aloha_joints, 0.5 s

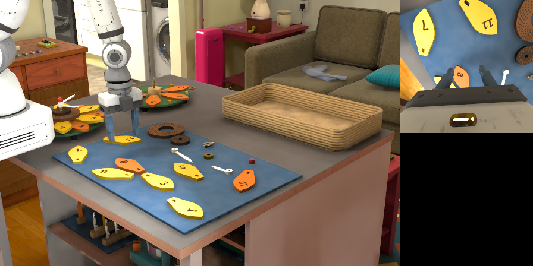R joints 46 27 141 1 12 -123, 290 -240 79, 0 0 -100, 97 -24 0, 62. Torso joints 546. Base. Camera -588 -1378 625, 67 65 -36, 69 -73 -2
[0.810, 0.471, 2.453, 0.012, 0.214, -2.154, 0.56, 0.546, 0.000, 0.000, 0.000]

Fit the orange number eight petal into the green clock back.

[0.951, 0.544, 2.442, 0.004, 0.154, -2.452, 0.56, 0.546, 0.000, 0.000, 0.000]
